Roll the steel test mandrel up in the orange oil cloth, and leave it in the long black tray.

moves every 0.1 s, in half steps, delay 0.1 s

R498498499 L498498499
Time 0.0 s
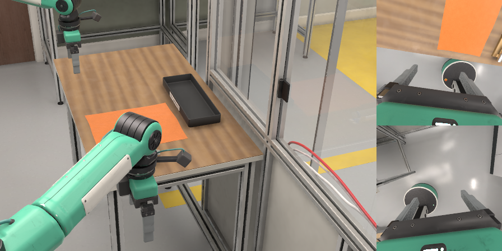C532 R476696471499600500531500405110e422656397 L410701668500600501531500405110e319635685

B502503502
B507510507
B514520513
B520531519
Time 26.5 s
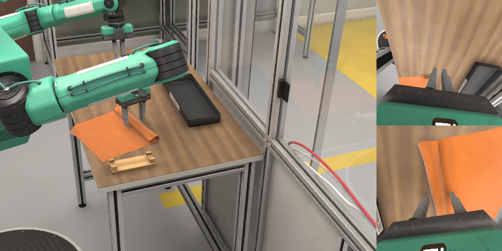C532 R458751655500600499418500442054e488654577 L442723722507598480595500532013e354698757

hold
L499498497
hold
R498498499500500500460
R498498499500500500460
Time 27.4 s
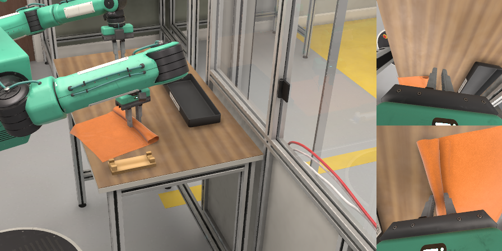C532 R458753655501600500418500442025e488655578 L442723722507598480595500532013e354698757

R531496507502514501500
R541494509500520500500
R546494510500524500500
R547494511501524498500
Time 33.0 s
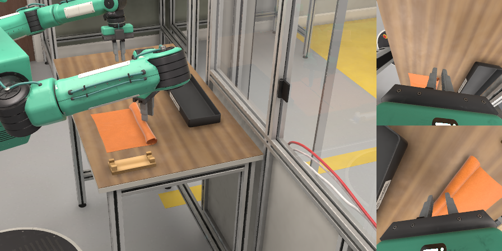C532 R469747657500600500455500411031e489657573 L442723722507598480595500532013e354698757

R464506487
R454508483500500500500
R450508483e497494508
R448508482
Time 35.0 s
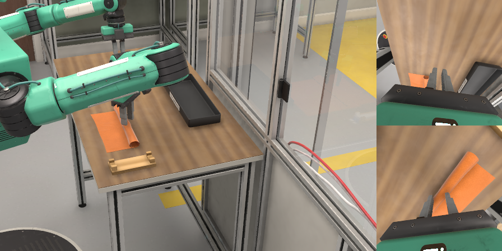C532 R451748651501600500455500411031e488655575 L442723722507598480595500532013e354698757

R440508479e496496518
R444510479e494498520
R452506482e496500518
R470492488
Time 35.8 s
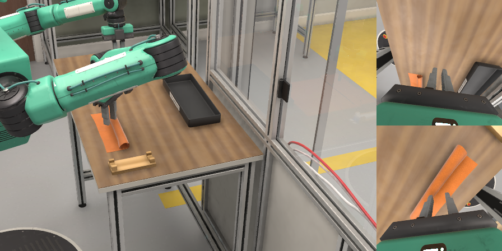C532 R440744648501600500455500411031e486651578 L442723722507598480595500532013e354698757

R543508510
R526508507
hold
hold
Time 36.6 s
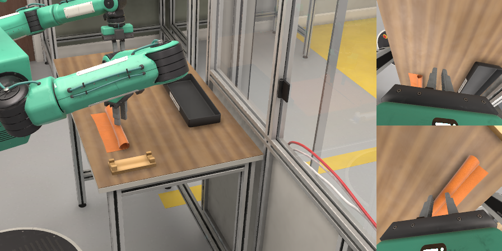C532 R447747650500600500455500410031e488654575 L442723722507598480595500532013e354698757

R471508486e497498512
R458508483
R452510482
R451510481
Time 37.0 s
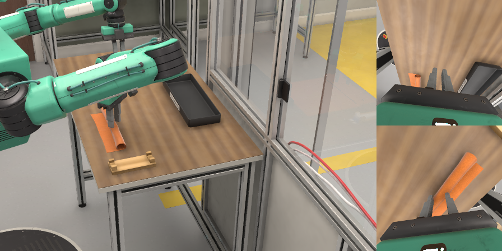C532 R441748648500600500455500410031e487653577 L442723722507598480595500532013e354698757

R451508481
R454510483
R460506485
R474492489
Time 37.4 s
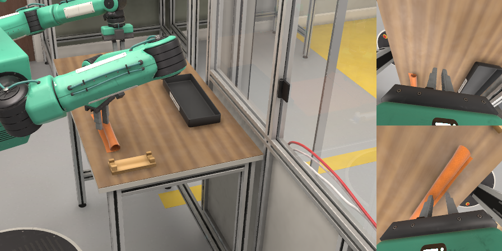C532 R431747644501600501455501410031e486653581 L442723722507598480595500532013e354698757

R490478494e497486498
R509476501e497484489
R522484507
R530498509
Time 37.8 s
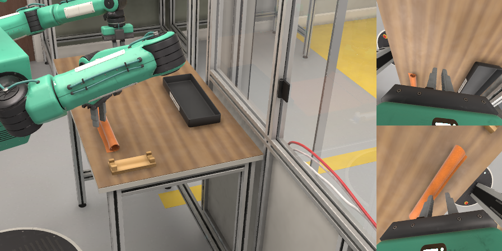C532 R431744644500600500455500410031e485650581 L442723722507598480595500532013e354698757

R528510508
R517522503
R503526499
R485518493
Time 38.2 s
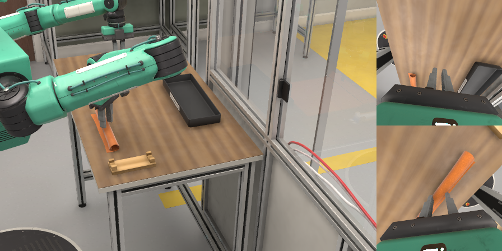C532 R436747646500600500455500410031e487652579 L442723722507598480595500532013e354698757

R470506488
R462508486
R465506485
R476492490e493490512
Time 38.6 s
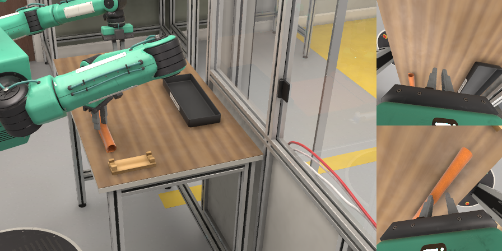C532 R430747644501600501455501411031e486653581 L442723722507598480595500532013e354698757

R490480494
R507476500
R523484505
R528498508
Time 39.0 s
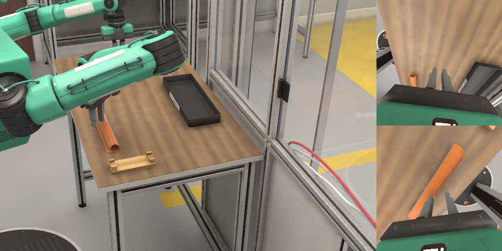C532 R430744644500600500455500410031e485650581 L442723722507598480595500532013e354699757

R525508506
R514508504
R504502500
hold
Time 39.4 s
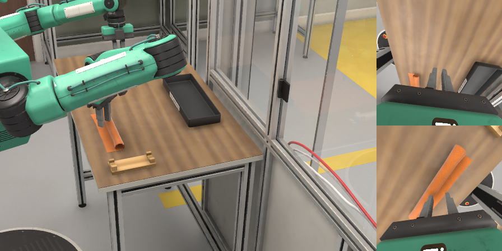C532 R434745645500600500455500411031e486651579 L442723722507598480595500532013e354698757

hold
R525500506
R545504511
R535514508
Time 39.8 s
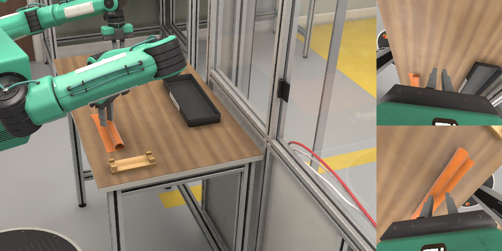C532 R438745647500600500455500410031e486652578 L442723722507598480595500532013e354698757

R509522501
R486516496
R476508490
R473508490e497498512
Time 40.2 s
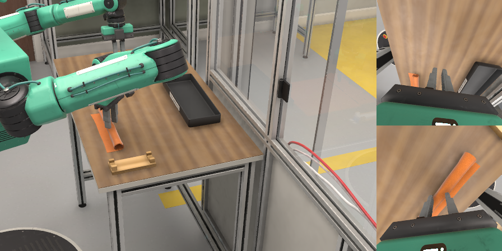C532 R439748647500600499455500410031e487654578 L442723722507598480595500532013e354698757

R475506491
R481492493
R490478496
R508476503
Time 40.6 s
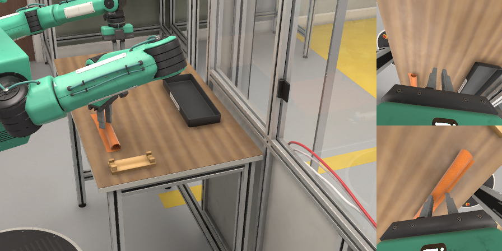C532 R435746645500600500455500411031e486652579 L442723722507598480595500532013e354699757

R523482505
R531498507
R528510508
R517522503
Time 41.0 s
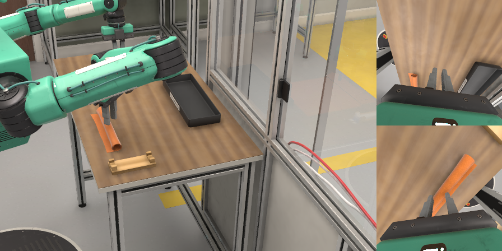C532 R440745647500600500455500410031e487651577 L442723722507598480595500532013e354698757

R501526498
R481518493
R466508486
R454508483e494496520
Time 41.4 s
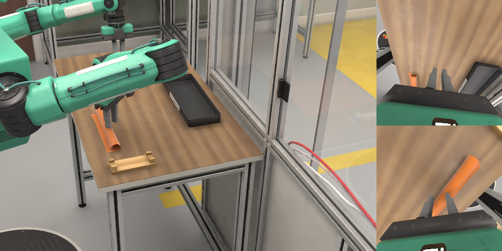C532 R439748647500600500455500410031e487654578 L442723722507598480595500532013e354698757

R450508483
R446508480
R444508479
R449510480
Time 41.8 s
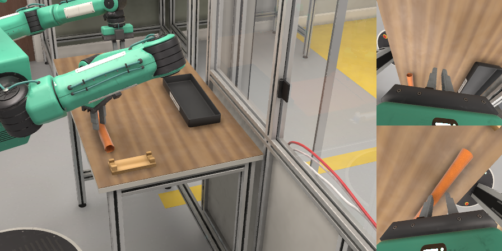C532 R428747643501600500455501411031e486652582 L442723722507598480595500532013e354699757

R457508482
R471494489
R489478495
R506476499
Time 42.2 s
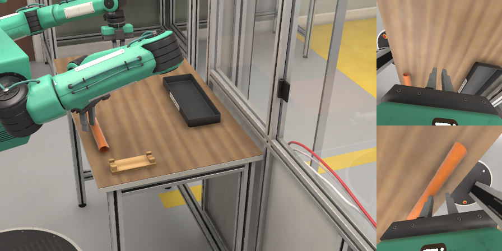C532 R421746641501600500455500410031e484652586 L442723722507598480595500532013e354699757

R518484502e504492482
R525498506e504498486
R524510508
R514510504
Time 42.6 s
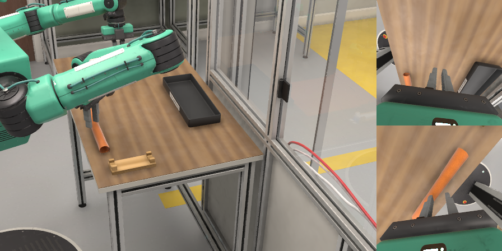C532 R425744642500600500455500411031e485650584 L442723722507598480595500532013e354698757

hold
hold
hold
hold
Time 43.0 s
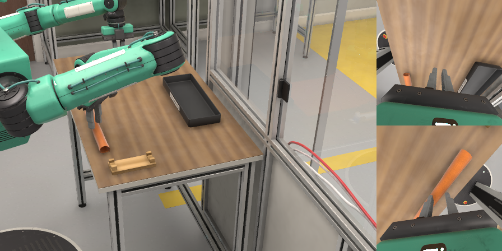C532 R427745643500600500455500410031e485651583 L442723722507598480595500532013e354698757

R501494503500500500521
R502492508500506500500
R501494506500542500500
R500498500503582499500
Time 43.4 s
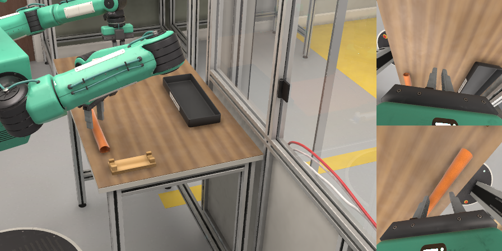C532 R427744644500600500450500413052e485650583 L442723722507598480595500532013e354698757

R501498498503600499500e497492501
R499502497502596501500
R498516499500562500500
R499534497
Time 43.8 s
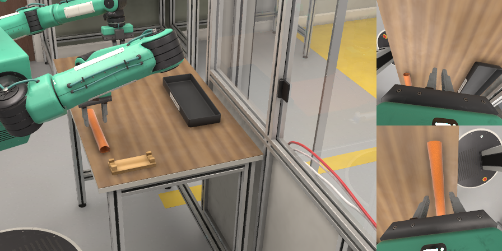C532 R427745644500600500407500464052e485649584 L442723722507598480595500532013e354698757

R501540498
R499538497
R499522497
hold
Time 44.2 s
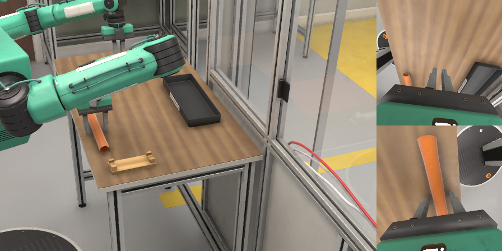C532 R427753644500600500405500467052e485654586 L442723722507598480595500532013e354698757

hold
R497498498500500500460
R498500499500500500460
R498500499500500500460
R499498497502500501490e499498497
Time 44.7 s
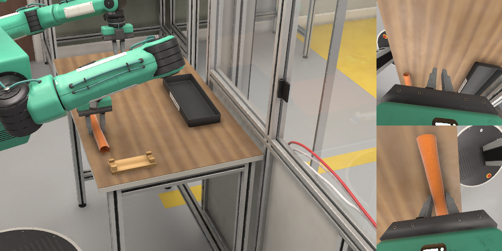C532 R427753644500600500406500467027e485655587 L442723722507598480595500532013e354698757

R499496497502500501490e497494498
R499476497500500500490
R498450499
R503418502
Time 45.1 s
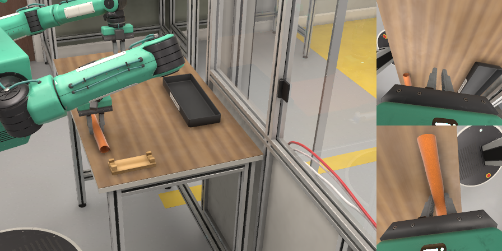C532 R427752644500600500405500467026e485653586 L442723722507598480595500532013e354699757

R512400507
R541418525
R568452545e500488481
R585476556e504506493
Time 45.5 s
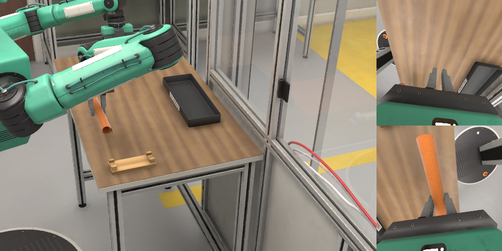C532 R431735647500600500406500467026e484645579 L442723722507598480595500532013e354698757

R589486558e505516503
R587494557e505522510
R589494558501502498500e503522518
R586494559e501522524
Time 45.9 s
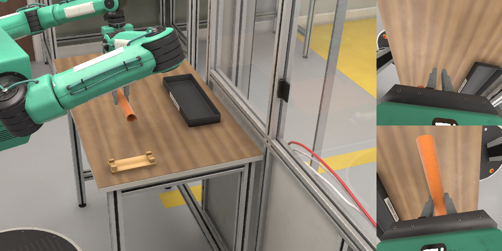C532 R450732660500600500406500467026e485647579 L442723722507598480595500532013e354698757

R586492559e499520528
R586492559e498522534
R587490557e496524540
R587490557e494526543
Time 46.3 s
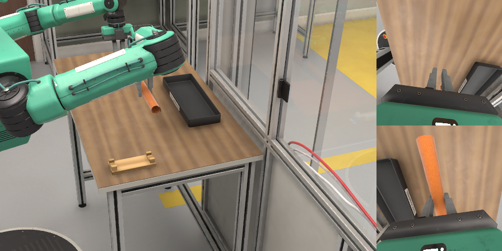C532 R469732673500600499405500468026e485652585 L442723722507598480595500532013e354698757

R586490559e490528550
R586490559e486528557
R586492559e481534564
R584498557501502498500e476540572
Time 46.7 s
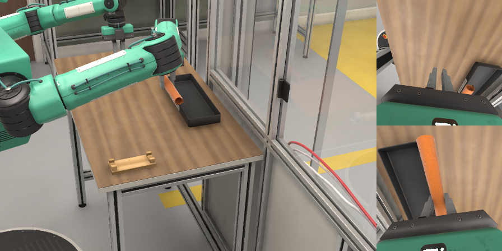C532 R489731686500600499405500468026e483657595 L442723722507598480595500532013e354698757

R577508550e472548575
R553522533e477544559
R524534515e486538534
R507522504e493524519
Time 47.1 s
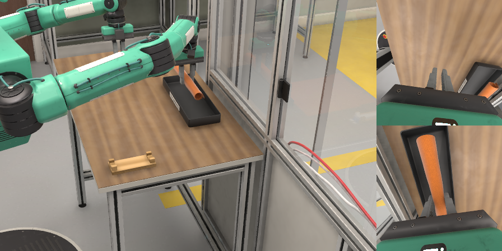C532 R505735697500600499405500469026e478665608 L442723723507598480595500532013e354698757

R499506497e496512510
R498494496e496502507
hold
hold
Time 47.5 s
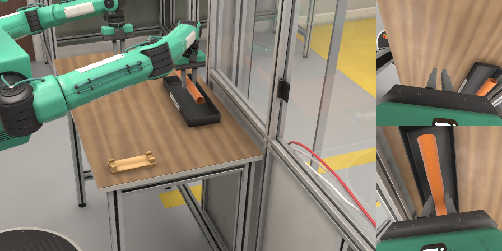C532 R506739698501600500405501469026e478668610 L442723722507598480595500532013e354698757

hold
hold
R499492494
hold
hold
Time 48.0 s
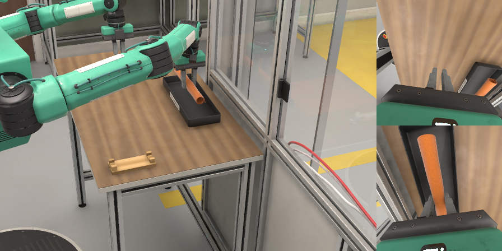C532 R506738698501600500405501469026e478668609 L442723722507598480595500532013e354698757

hold
R498514496502500501500
R498536496
R499550494
R498548496
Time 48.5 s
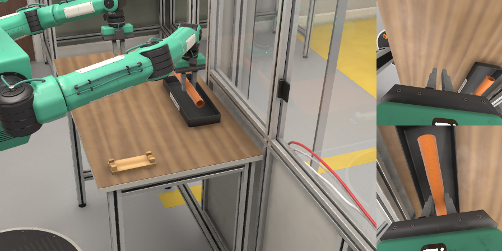C532 R506743697500600500405500469026e478670609 L442723722507598480595500532013e354698757

R498536496
R498524496
R499508497
hold
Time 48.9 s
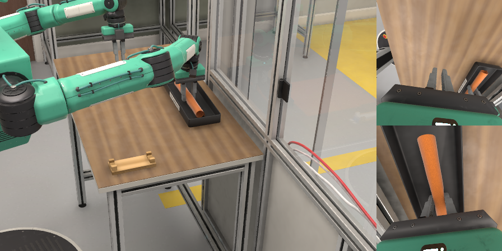C532 R506752697500600500405500469026e478675610 L442723722507598480595500532013e354698757

hold
hold
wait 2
R498498496500500500520
hold
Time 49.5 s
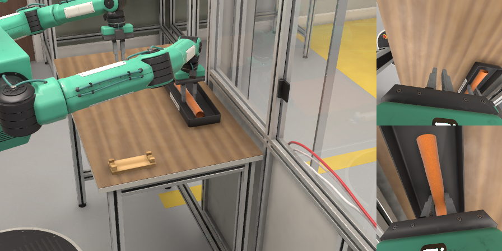C532 R506753697500600500405500469026e478676610 L442723722507598480595500532013e354698757

hold
R499500497
R499490497
R499472497
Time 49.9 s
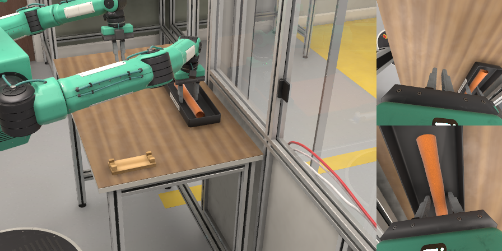C532 R506753697500600500405500469046e478676610 L442723722507598480595500532013e354698757

R498448496
R496426495
R490412494
R476412490
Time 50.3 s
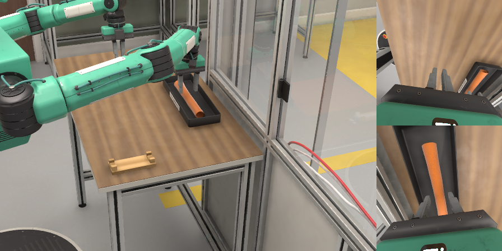C532 R505740697500600500405500469046e478670609 L442723722507598480595500532013e354698757

R465416485
R455422481e501448479
R457434482e499454483
R466450486
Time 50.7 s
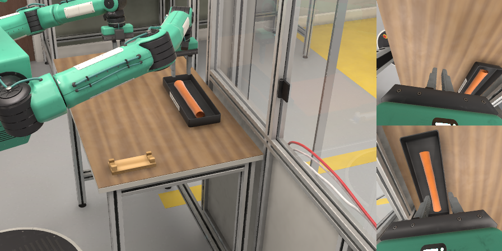C532 R497723694500600500405501469046e479658604 L442723722507598480595500532013e354698757

R480470490
R492486495
hold
hold
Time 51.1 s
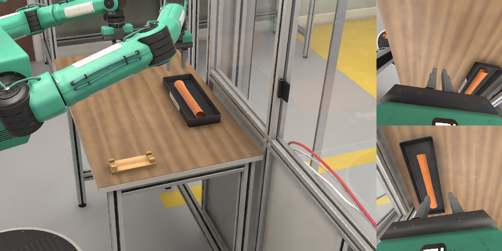C532 R494718693500600500405500469046e479653601 L442723722507598480595500532013e354698757

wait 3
R499500497
hold
R499500497
hold
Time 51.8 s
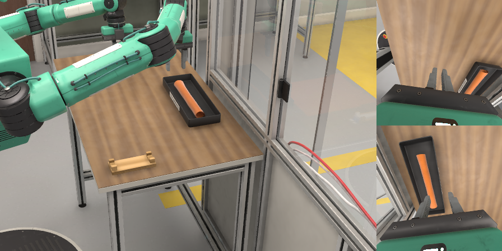C532 R494718693500600500405500469046e479653601 L442723722507598480595500532013e354698757

hold
hold
hold
hold
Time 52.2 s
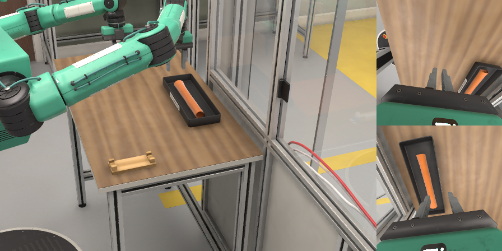C532 R494718693500600500405500469046e479653601 L442723722507598480595500532013e354698757

hold
hold
hold
hold
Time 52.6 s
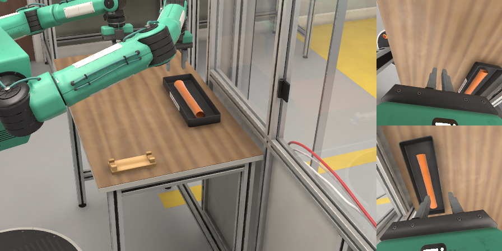C532 R494718693500600500405500469046e479653601 L442723722507598480595500532013e354698757

done
